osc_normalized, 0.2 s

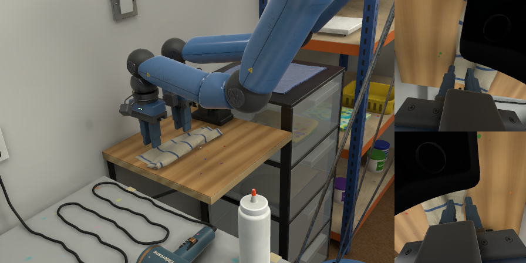R 556 78 38, -1 0 -100, 100 -5 -1, 21. L 566 201 40, 0 0 -100, -100 5 0, 22. Base. Camera -195 931 579, 57 -69 -44, -79 -60 -7

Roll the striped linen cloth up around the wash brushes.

[0.007, -0.031, 0.009, -0.004, -0.010, 0.000, 0.54, -0.001, -0.029, 0.000, 0.000, 0.000, 0.000, 0.54, 0.000, 0.000, 0.000]
